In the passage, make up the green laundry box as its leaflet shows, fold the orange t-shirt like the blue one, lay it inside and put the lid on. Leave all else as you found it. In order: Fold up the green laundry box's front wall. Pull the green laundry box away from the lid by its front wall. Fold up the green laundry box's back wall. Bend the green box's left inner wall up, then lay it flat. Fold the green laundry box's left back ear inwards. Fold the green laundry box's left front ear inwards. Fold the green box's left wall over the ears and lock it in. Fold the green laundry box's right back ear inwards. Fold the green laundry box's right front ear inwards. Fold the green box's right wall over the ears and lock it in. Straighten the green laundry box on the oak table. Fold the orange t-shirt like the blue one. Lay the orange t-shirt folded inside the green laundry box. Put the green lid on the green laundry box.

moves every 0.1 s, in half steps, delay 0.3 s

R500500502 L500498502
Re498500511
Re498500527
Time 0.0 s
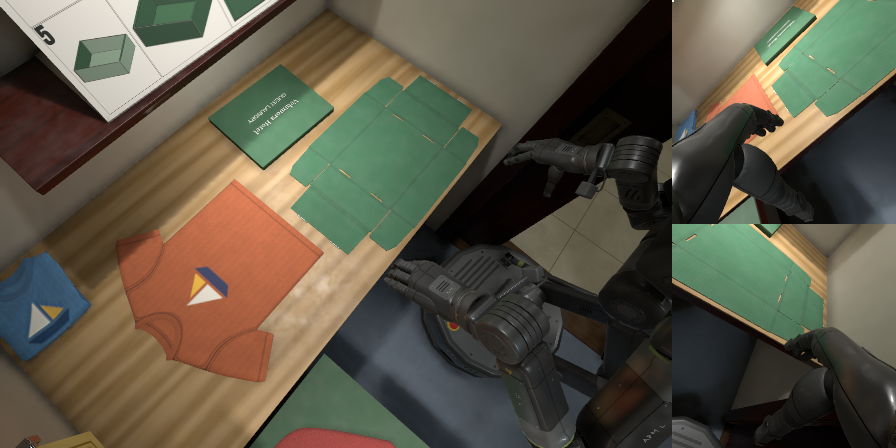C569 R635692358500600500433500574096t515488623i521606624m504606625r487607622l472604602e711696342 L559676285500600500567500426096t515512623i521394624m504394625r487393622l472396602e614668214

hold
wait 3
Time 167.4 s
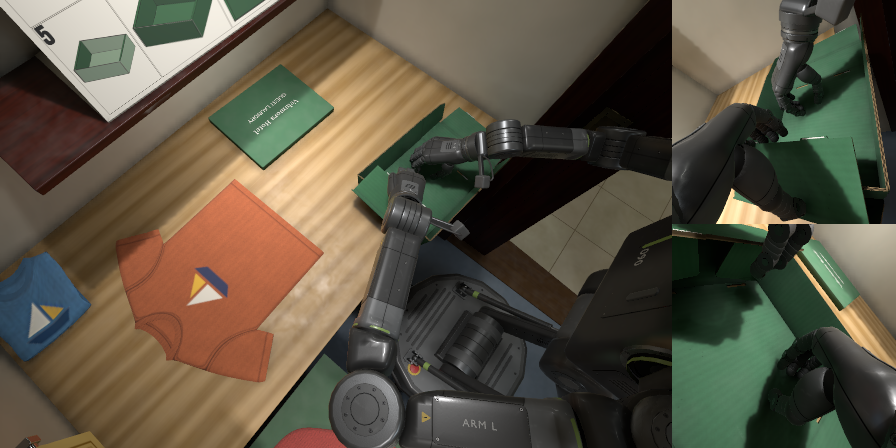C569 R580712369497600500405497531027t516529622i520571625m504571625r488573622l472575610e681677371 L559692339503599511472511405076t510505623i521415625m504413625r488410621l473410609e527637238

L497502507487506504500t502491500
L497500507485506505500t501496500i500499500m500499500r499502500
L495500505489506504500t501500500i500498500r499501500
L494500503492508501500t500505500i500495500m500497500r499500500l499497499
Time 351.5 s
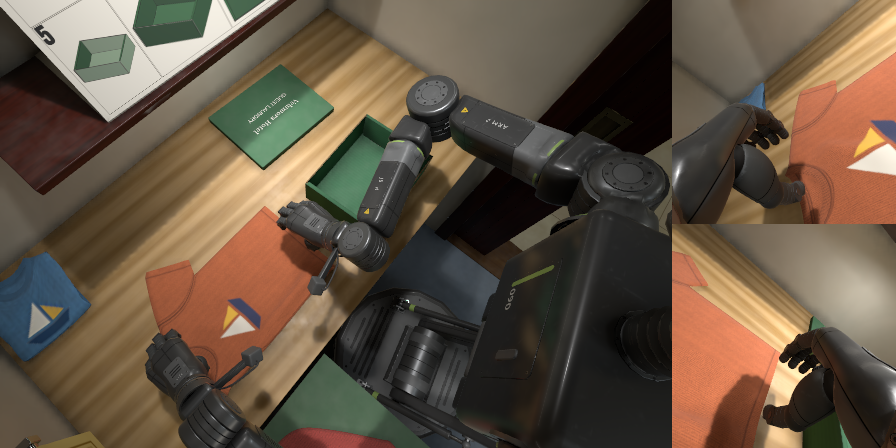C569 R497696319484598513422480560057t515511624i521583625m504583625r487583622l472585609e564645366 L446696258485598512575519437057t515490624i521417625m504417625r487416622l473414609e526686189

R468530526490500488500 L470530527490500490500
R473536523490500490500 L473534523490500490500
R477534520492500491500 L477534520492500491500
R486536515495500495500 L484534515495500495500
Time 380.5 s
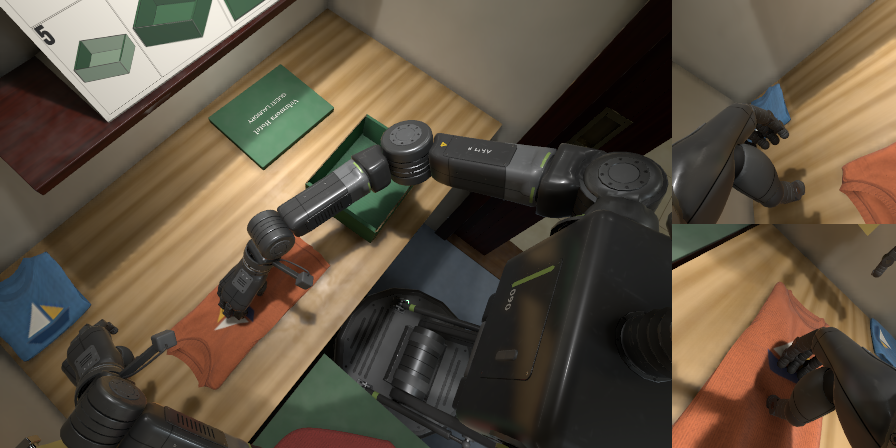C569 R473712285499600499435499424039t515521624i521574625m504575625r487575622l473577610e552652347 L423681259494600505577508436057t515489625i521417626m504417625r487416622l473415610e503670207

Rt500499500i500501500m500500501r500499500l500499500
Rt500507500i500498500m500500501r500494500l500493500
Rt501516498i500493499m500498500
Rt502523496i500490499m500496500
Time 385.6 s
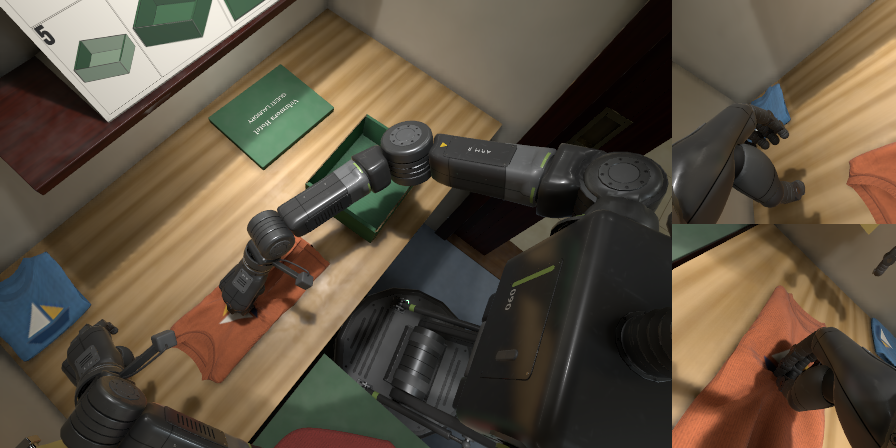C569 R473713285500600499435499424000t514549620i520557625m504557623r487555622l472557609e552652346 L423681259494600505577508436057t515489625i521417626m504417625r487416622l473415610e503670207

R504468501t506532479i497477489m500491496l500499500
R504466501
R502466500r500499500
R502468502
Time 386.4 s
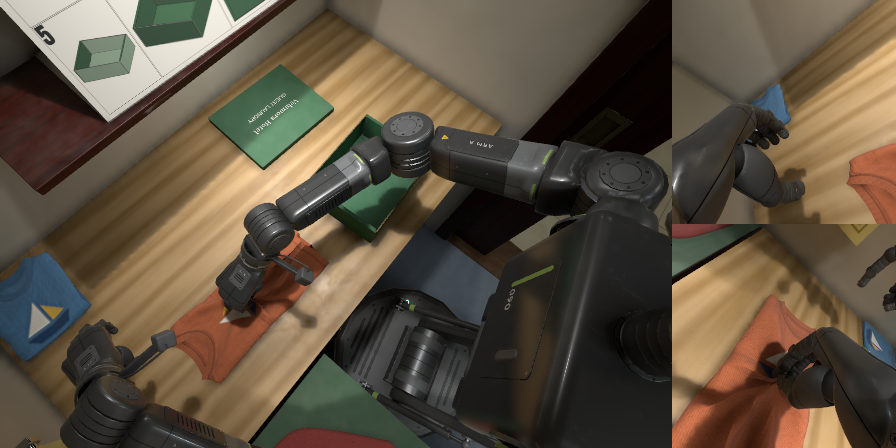C569 R473704286500600501435500424000t515551620i522556625m503557624r487553622l472555609e551649349 L423681259494600505577508436057t515489625i521417626m504417625r487416622l473415610e503670207

hold
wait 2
R502514498
R499532496
R499546496500502498500
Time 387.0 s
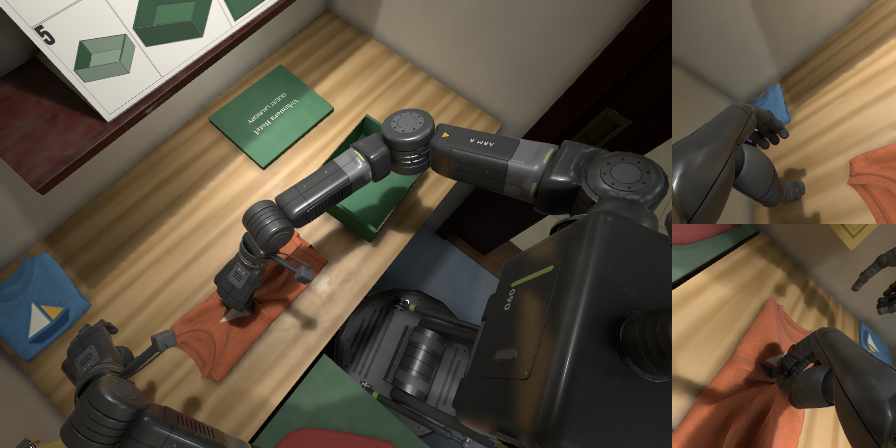C569 R473702286500600500435500424000t515551620i522556625m503557624r487553622l472555609e551647349 L423681259494600505577508436057t515489625i521417626m504417625r487416622l473415610e503670207

R499542496t506530480
R502526498t504518489i498486493m501497497r500505500l500505500
Rt501492501i499503499m501507500r500512500l499513500
R502498502t500472504i500515500m501514501r500517500l500516500
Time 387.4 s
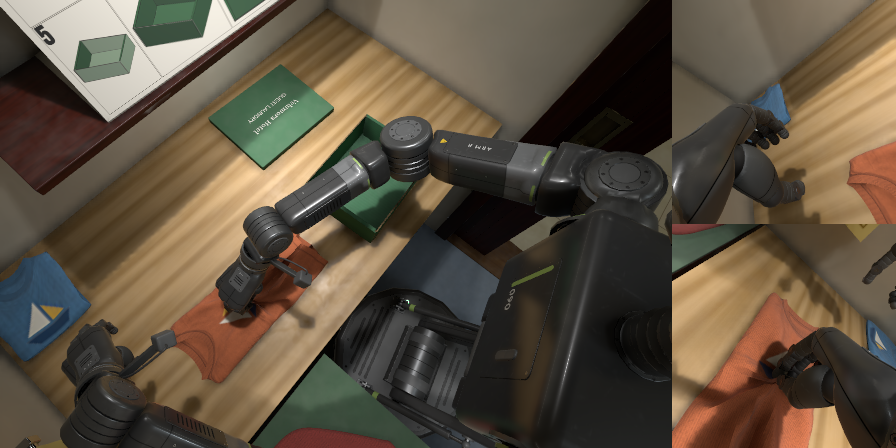C569 R472708285501600500435501424000t515551620i522556625m503557624r487553622l472555609e551650347 L423681259494600505577508436057t515489625i521417626m504417625r487416622l473415610e503670207

Rt501468505i499517501m500514502r500512500l500510500
Rt501475503r500509500l501508500
Rt500491500i499505500
Rt500499500i500501500m500501500
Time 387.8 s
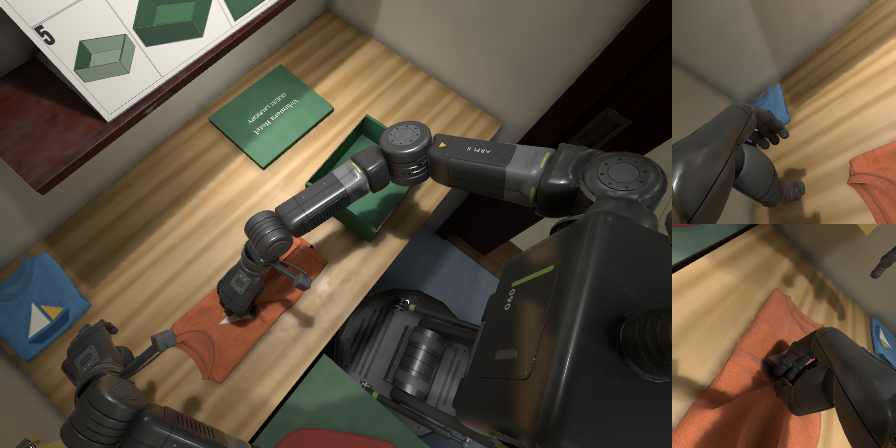C569 R473711285501600500435501424016t515535623i522565625m504567624r487567622l472569610e551652346 L423681259494600505577508436057t515489625i521417626m504417625r487416622l473415610e503670207

Ri500499500
Rt500501500
hold
hold
hold
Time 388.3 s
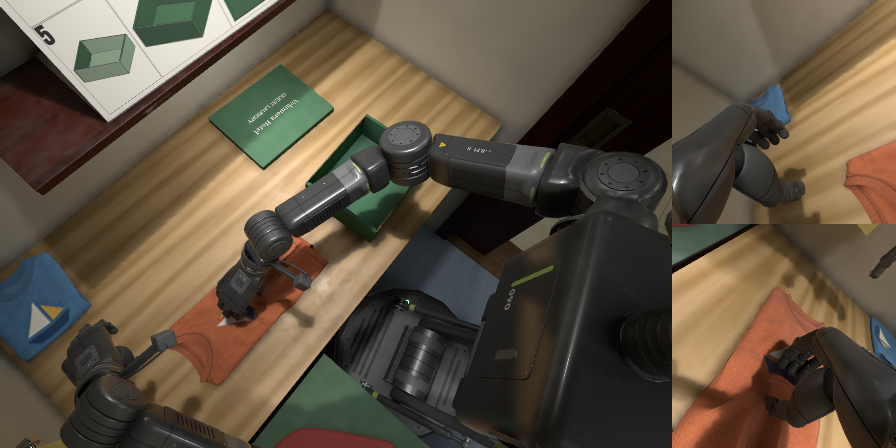C569 R472711285501600500435501424037t515521624i521572625m504573625r487573622l473574610e551652346 L423681259494600505577508436057t515489625i521417626m504417625r487416622l473415610e503670207

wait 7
R500490502t500495500i500505500m500505500r500505500l500506500 L521502503500512502500t501496500i500501500r500503500l500502500
R500482502 L537506504500522502500t501490499i500504500m500502500
R500478502500498502500 L547510502500530502500t500497500i500501500m500501500
R502480502 L545508502500530500500t500502500i500501500m500502500
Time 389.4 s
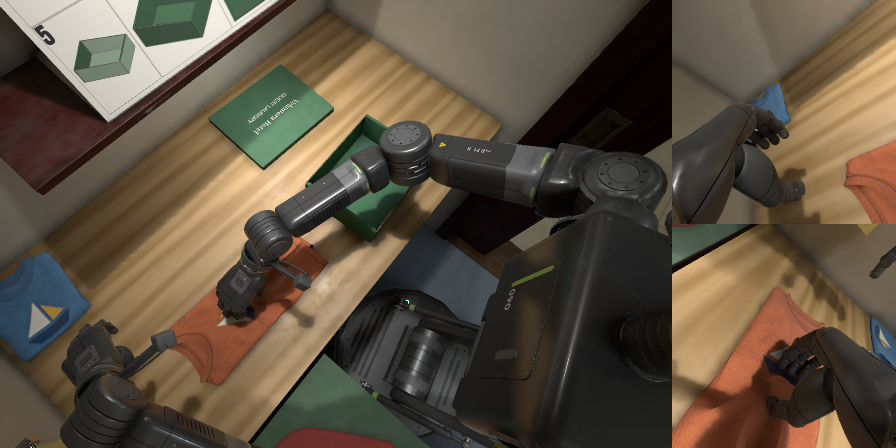C569 R472711285501600500435501424037t515521624i521572625m504573625r487573622l473575610e551652346 L423681259494600505577508436057t515489625i521417626m504417625r487416622l473415610e503670207

R501480504 L547510502500530500500
R501478504 L549510502500530500500
R501478504e495484507 L551510501500530500500
R499478504t500498500i500503500m500502500r500503500l500502500 L551510501500530498500
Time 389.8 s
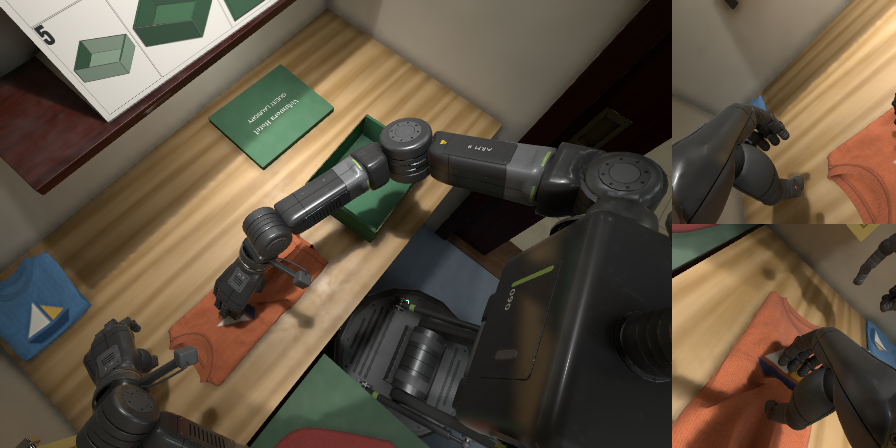C569 R472707285500600501435500424047t515516624i521577625m504578625r487578622l473580610e551651347 L431683260494600507562509422051t515485624i521419626m504419625r487419622l473417610e506673203

R492480512498502500500t500497500 L553510501500532498500
R485482521m500502500 L551510500500530500500
R480482528500504500500 L551510501500530500500
R480482528500504502500 L551512501500530500500
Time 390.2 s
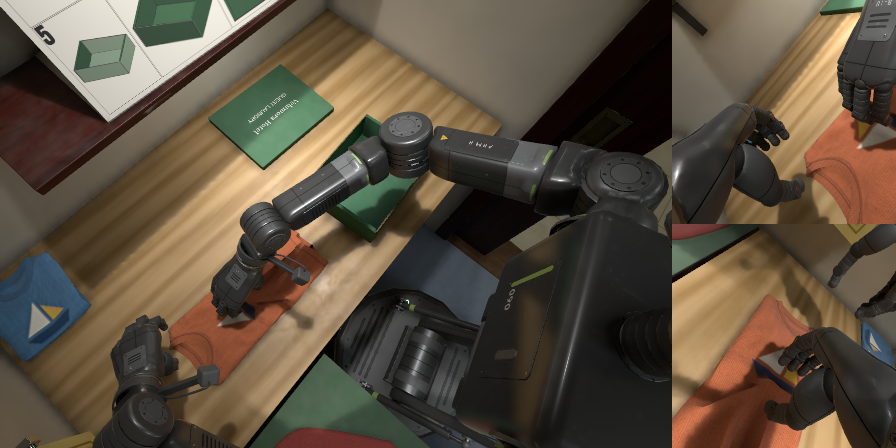C569 R471703286500600500435500424049t515515624i521579625m504579625r487579622l473581610e550648348 L441686260496600508545509411052t515487624i521419626m504419625r487419622l473417610e509676199

R480482526500504502500 L551510501500530498500
R480482526500504500500 L551510500500530498500
R480482526500504500500 L551508501500530500500
R482482523 L547510502500530500500
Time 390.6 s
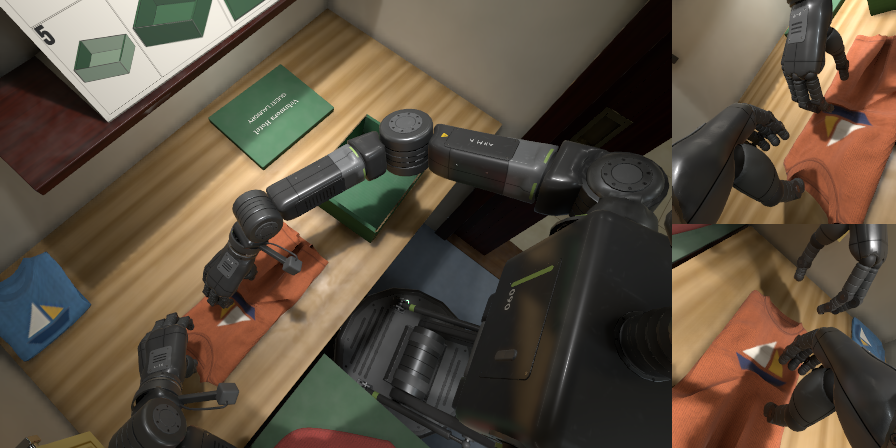C569 R467700290499600500433499425052t515513624i521580625m504580625r487581622l473582610e549646348 L451688260497600508526509404052t515487624i521419626m504419625r487419622l473417610e512677195

R489486516500502500500 L533506503500520500500
hold
hold
L502498500
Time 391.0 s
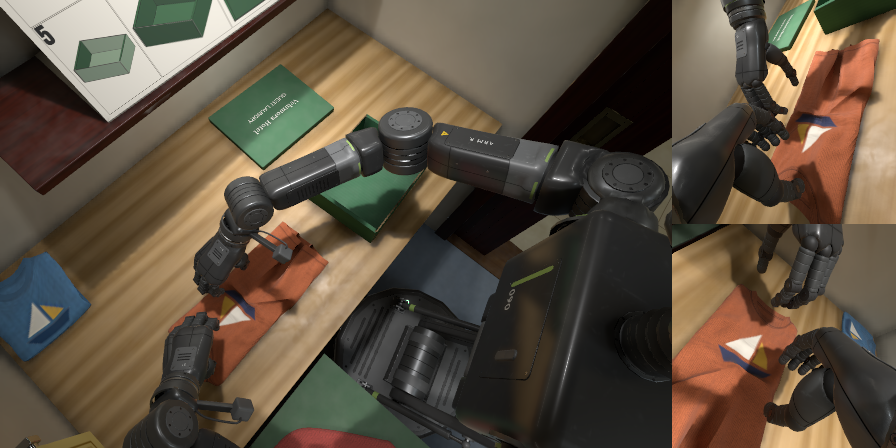C569 R463697295500600500432500427052t515513624i521580625m504580625r487581622l473582610e548644348 L460690260499600509505509401052t515487624i521419626m504419625r487419622l473417610e514679192

hold
R504502501t500497500i500503500m500503500r500503500l500503499 L511500506500504500500t500503500i500498500m500498500r500497500l499497500
R503508504500498502500 L527506518498514500500
R503514506500496502500l500503500 L542512529496522499500
R503516506500496500500 L544516533494526499500
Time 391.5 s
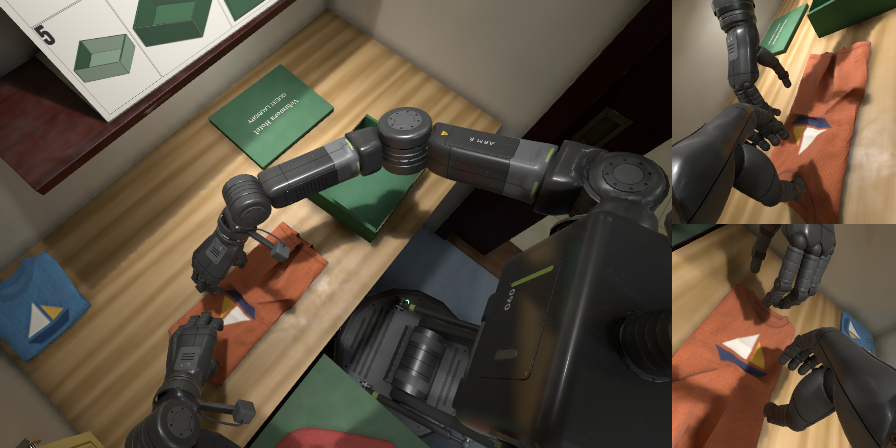C569 R463697296500600500431500427052t515513624i521580625m504580625r487581622l473582610e548644347 L461691260499600509504509400052t515487624i521419626m504419625r487419622l473417610e515679192

R503514504 L544514533494526501500
R502514502500498500500 L543514529496526501500
R502514502 L545514529496524501500
R504514501 L546516531496524501500e504506526
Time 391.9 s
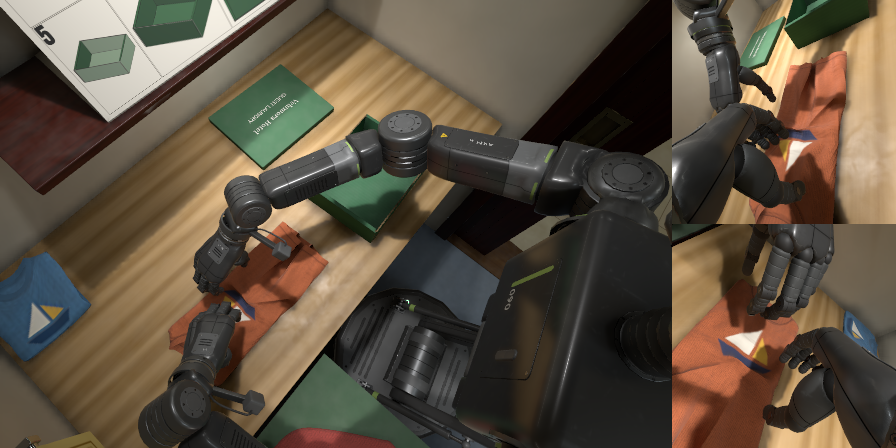C569 R463700296500600500433500426057t515511624i521583625m504583625r487583622l472586609e548645347 L468694265501600506489506401057t515489624i521417626m504417625r487416622l472414610e515679194

R502514502 L542518533496524501500
R502514502 L538524532496520501500
R502518500 L534530533496516501500
R502518500 L534532533498514500500
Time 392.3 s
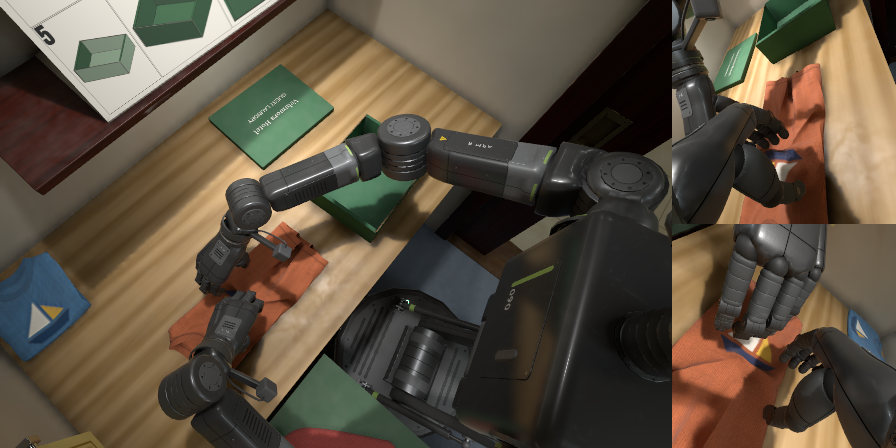C569 R463703297500600500434500425057t515511624i521583625m504583625r487583622l472586609e548647346 L477697271501600503473503404057t515489624i521417626m504417625r487416622l472414610e515680197

R502520500 L527534528498512500500
R502522502 L519542515
R502516500 L509540505
R502508500 L504522501
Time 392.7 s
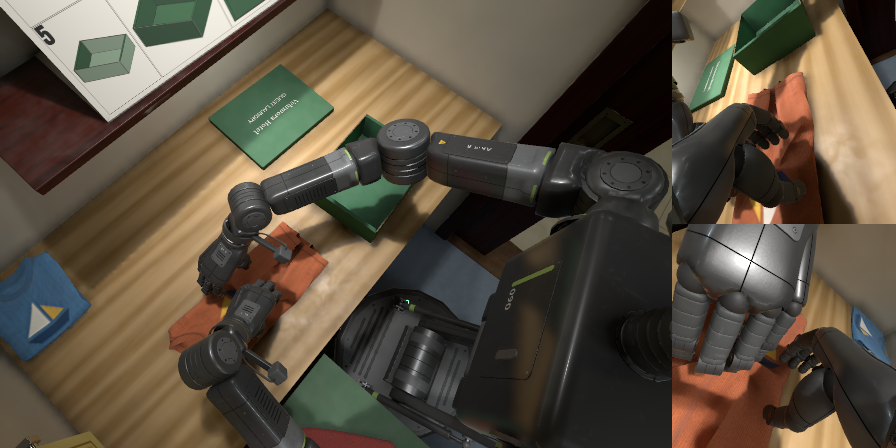C569 R463707297500600500434500425057t515511624i521583625m504583625r487583622l472586609e549648345 L483703277501600501462501408057t515489624i521417626m504417625r487416622l472414610e517682201

hold
hold
hold
R502500502 L502500502
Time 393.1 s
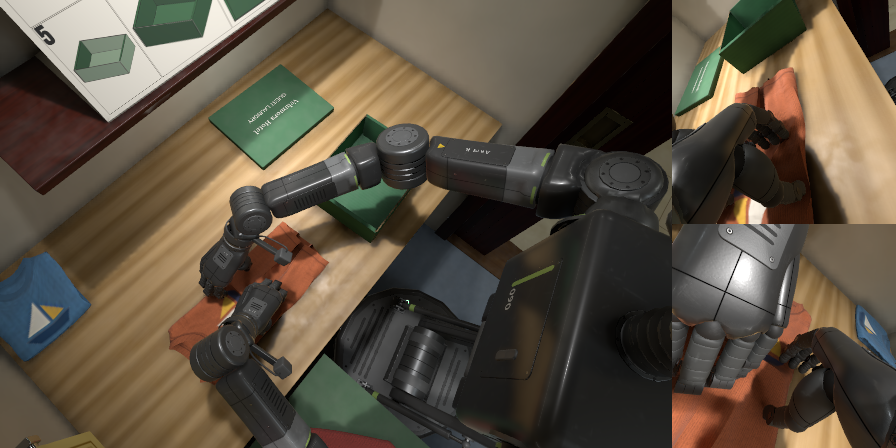C569 R463710296500600500434500425057t515511624i521583625m504583625r487583622l472586609e549650343 L484710278501600500460500408057t515489624i521417626m504417625r487416622l472414610e519683202

R502504502 L502504502
R502506502 L502508500
R504506499 L502508500
R504506499 L502506500
R502506500 L502506500
R502506500t500505500i500498500m500499500r500495500l500496500 L502506500t500496500i500502500m500501500r500505500l500505500
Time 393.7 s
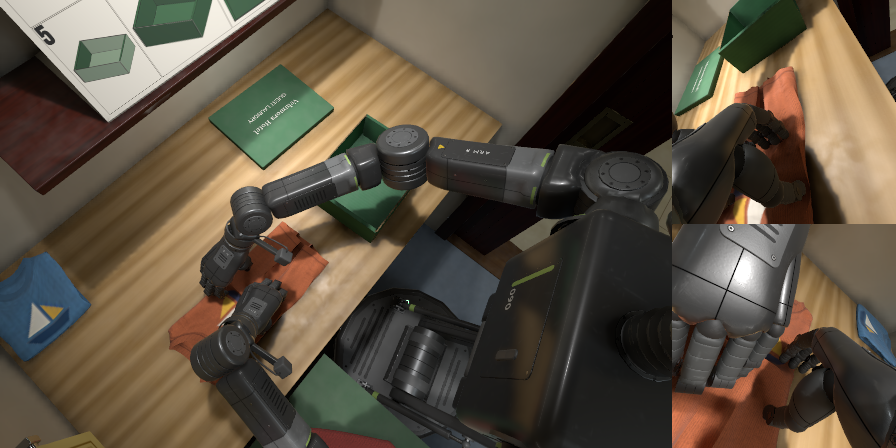C569 R463711297500600500434500425057t515511624i521583625m504583625r487583622l472586609e549651343 L484711279501600500460500408057t515489624i521417626m504417625r487416622l472414610e519684202

Rt501513499i500494500m500497500r500494500l500494500 L502506500t501488499i499506500m500503500r500506500l500507500
Rt501521497i500490499m500495499 Lt501480497i499510499m500505499
Rt501520497i500490499m500494499r500497500l500496500 Lt501481497i500511499m500506499r500504500l500503500
Rt501514498i500490499m500493500r500495500l500495500 Lt501487498i500510499m500507500r500505500l500505500
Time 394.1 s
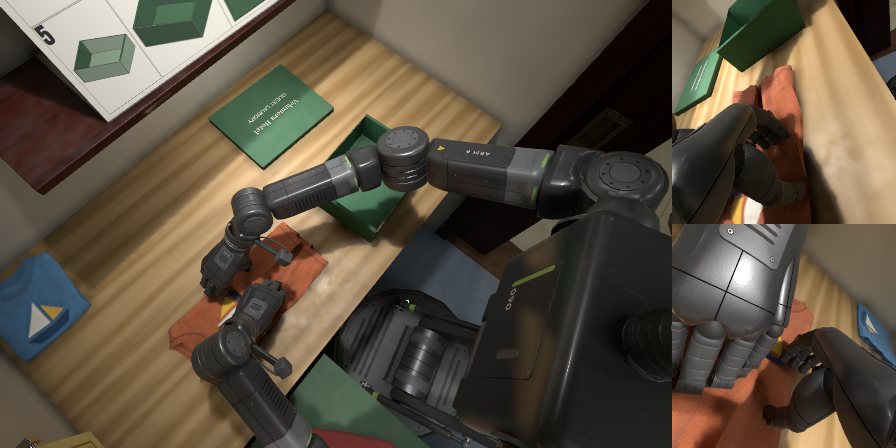C569 R463712297499600500433499425057t515511624i521582625m504583625r487582622l473585610e549651342 L484712279500600500460500408057t515489624i521417625m504417625r487417622l472415610e519684202

Rt500503500i500494500r500494500l500494500 L502504500t500497500i500506499r500507500l500506500
R505506503t500498501i500497500 Lt500502501i500503500r500504500
Rt500492502i500501501m500501501r500501500l500501500 Lt499508502i500498501m500500501r500499500l500499500
Rt499487502i500505500m500503500r500504500l500504500 Lt499512502i500495501m500497501r500495500l500495500
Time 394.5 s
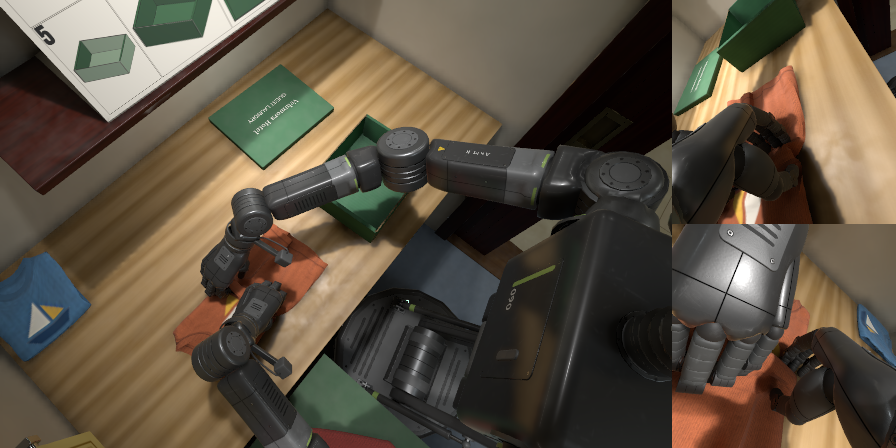C569 R462712296499600500434499425028t516532622i521573625m504576624r487576622l473578610e549651342 L484712279501600501460501408028t516469622i521427625m504424624r487424622l472422610e520684202

Rt499487502i500505501m500503501r500505500l500505500 Lt499513502i500494501r500495500l500495500
Rt499488502i500506501 Lt499511501i500494501m500497501
Rt500490501m500502501 Lt500508501i500494501m500497501
R502506502t500491500i500504500 Lt500506500
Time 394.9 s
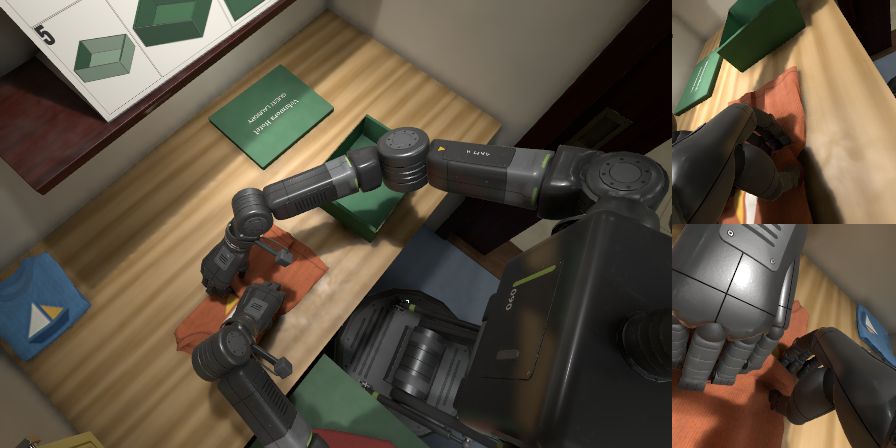C569 R463712296499600500434499425032t515527623i521572625m504574625r487574622l472576610e549651342 L484712279500600501460501408032t515474623i521429625m504426625r487426622l472424610e519684202

Rm500502500 Li501495500m501497501
Rt500499500i501500500m500501500r500497500l500499500 Lt500496500i500502500m500500501r500505500l500504500
Rt501511500i500495500m500498500r500493500l500494500 Lt501487499i500506499m500502500r500507500l500507500
Rt502524496i500488498m500494499l500493500 Lt502477496i500512498m500505499
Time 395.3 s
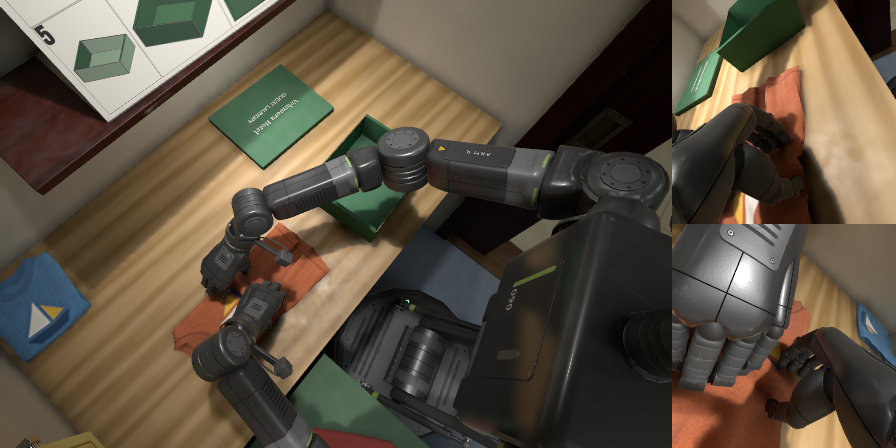C569 R463712296499600500433499425044t515517624i521576626m504576625r487577622l472579610e549651342 L484712279500600501460501408045t515484625i521425626m504424625r487423622l472421610e519684202

Rt503534491i499483496m500491498 Lt502473493i500514497m500507498r500503500
R502504502t503533488i499482495m500490498r500497500l500496500 Lt501481495i500511498m500507499r500504500l500503500
Rt501515495i500490498r500495500l500495500 Lt500496499i500505499r500505500l500505500
R504502501t500499501i500495500m500497501r500494500l500494500 Lt500505502i500502500m500502501r500505500l500505500
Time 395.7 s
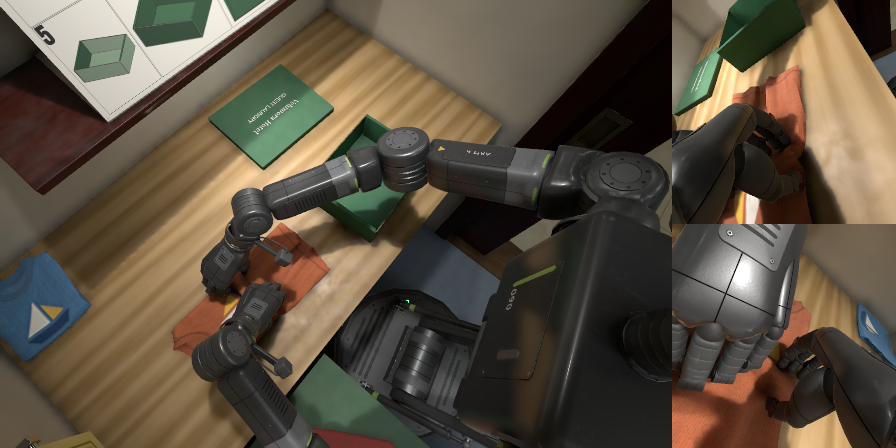C569 R463712296499600500433499425034t515524624i521572625m504574625r487571622l472574610e549651342 L484712279500600501460501408031t516474623i521429625m504426625r487429622l472427610e519684202

R504504501t499495503i500497501m500499501r500495500l500495500 L502504498t500507503i500501501r500505500l500505500
Rt499494503i500498501m500499501r500495500l500495500 Lt499506502i500500501m500500501
Rt499494503i500499501 L502506498t499505502i500499501
Rt499495502i501500501l500499500 Lt499504501
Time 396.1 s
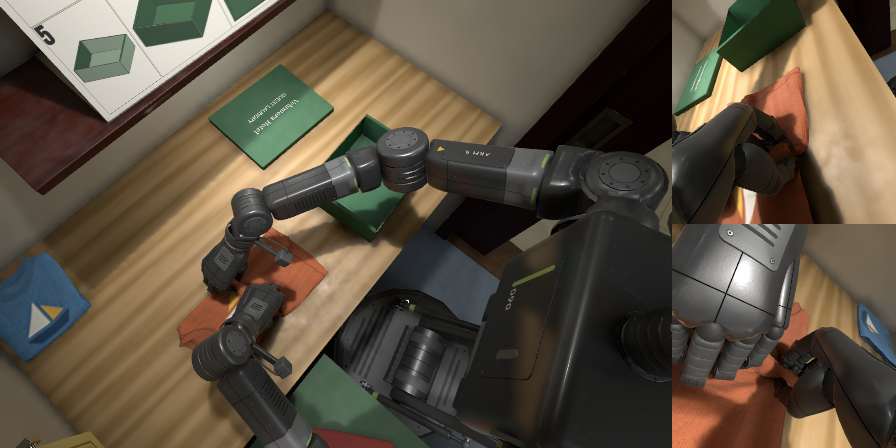C569 R463712296499600500434499425006t517543619i520562623m504566623r487566622l472568610e549651342 L484712279500600500460501408011t516461620i521437623m504433623r487434622l472432610e520684202

Rt499492502i501504501m500502501r500504500l500504500 Lt500506501i500496501m500498501r500497500l500497500
Rt499488502i501508501m500505501r500508500l500508500 Lt500509501i500494501m500497501r500493500l500493500
Rt499488502i500509501m500505501r500509500l500509500 Lt500508501i500493501r500493500l500492500
Rt500488501i500509501m500505501 L502504500t500507501i500492501m500497501
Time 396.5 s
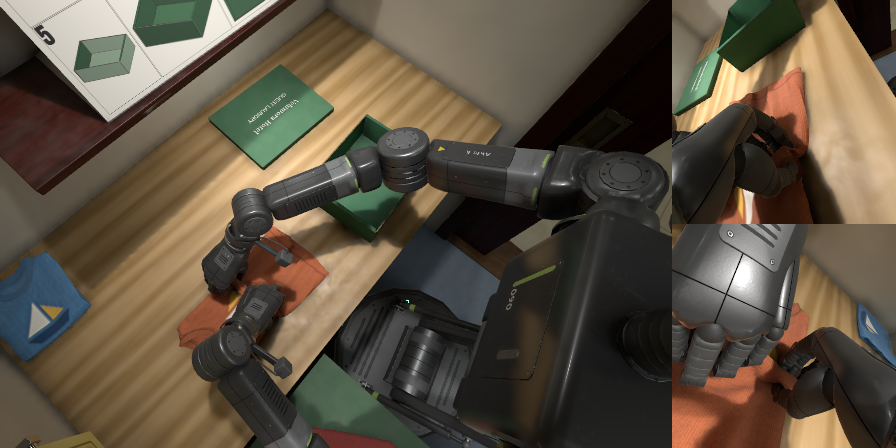C569 R463712296499600500433499425011t516537622i520561625m504565624r487561622l472563610e549651342 L484712279500600501460501408017t515467623i521437624m504433624r487437622l472435610e520684202

Rt500490501i500508501m500504501 Lt500506501i500492501m500496501
Rt500491501 L502506500i500493501m500496502
R503506504i500506500m500503501 Lt500504501i500494501
Rt500503500i500499500m501500500r500495500l500495500 L502506500t500496500i500500501m500499501r500504500l500504500
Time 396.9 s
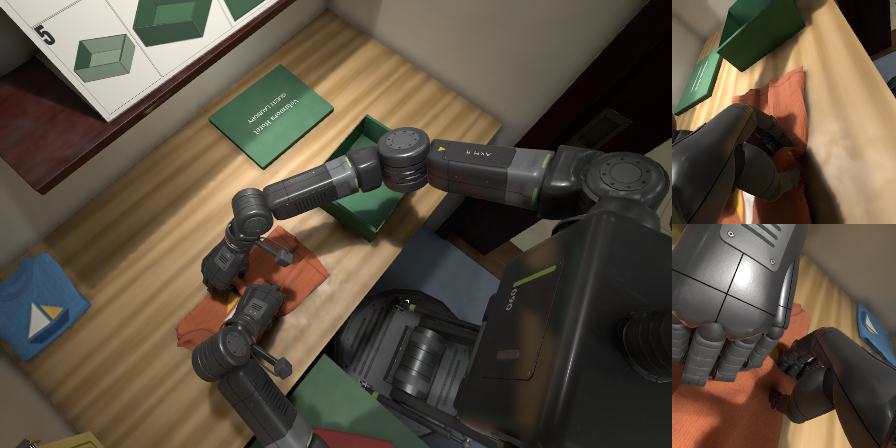C569 R463712296499600500433499425026t515527624i521567625m504569625r487570622l472573610e549651342 L484712279500600501460501408027t515475624i521433625m504432624r487430622l472427610e519684202

Rt501514497i500493499m500497499r500494500l500494500 Lt501483497i500507499m500503500l500505500
Rt502525493i500486497m500493498 Lt502472491i500513496m500506498r500504500
R502504502t503531488i500483495m500492497 L502506500t502474491i500514496m500507498r500503500l500504500
Rt503527488i499484495m500491498r500498500l500498500 Li500510498m500506499r500504500l500504500
